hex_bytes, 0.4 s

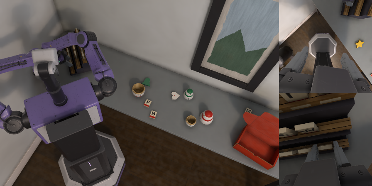R -454 1530 1068, 44 89 13, 29 0 -96, 42. L -493 1302 816, 2 99 13, 96 -6 29, 90. Base. Camera 1595, 2 88 48, 100 -2 0

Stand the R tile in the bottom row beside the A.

9A67AD5128008008008DD800800803800800800000800800800
